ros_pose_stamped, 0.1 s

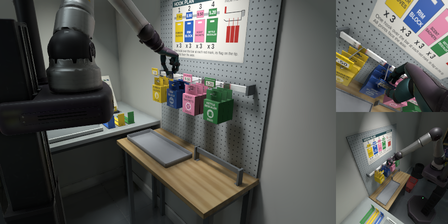R 495 375 453, 15 1 -99, 97 19 15, 19, tips 15 29 125, 24 63 126, 7 64 125, -10 42 57, -22 41 52. Base. Camera 84 -668 606, 34 89 -31, 93 -36 0
pose: {position: {x: 0.4949, y: 0.3754, z: 0.4533}, orientation: {x: 0.636, y: 0.768, z: 0.052, w: 0.052}}
gripper: {position: 0.0191}
thumb: {thumb_x: 0.0148, thumb_y: 0.0294, thumb_z: 0.1245}
index: {index_x: 0.0241, index_y: 0.0631, index_z: 0.1260}
middle: {middle_x: 0.0066, middle_y: 0.0638, middle_z: 0.1250}
ring: {ring_x: -0.0098, ring_y: 0.0421, ring_z: 0.0574}
little: {little_x: -0.0221, little_y: 0.0414, little_z: 0.0518}
base: {forward: 0.0000, left: 0.0000, turn_left: 0.000}

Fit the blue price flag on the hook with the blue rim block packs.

pose: {position: {x: 0.4952, y: 0.3751, z: 0.4531}, orientation: {x: 0.636, y: 0.768, z: 0.052, w: 0.052}}
gripper: {position: 0.0551}
thumb: {thumb_x: 0.0148, thumb_y: 0.0130, thumb_z: 0.1244}
index: {index_x: 0.0231, index_y: 0.0851, index_z: 0.1240}
middle: {middle_x: 0.0066, middle_y: 0.0807, middle_z: 0.1248}
ring: {ring_x: -0.0098, ring_y: 0.0411, ring_z: 0.0634}
little: {little_x: -0.0211, little_y: 0.0394, little_z: 0.0578}
base: {forward: -0.0001, left: 0.0001, turn_left: 0.000}
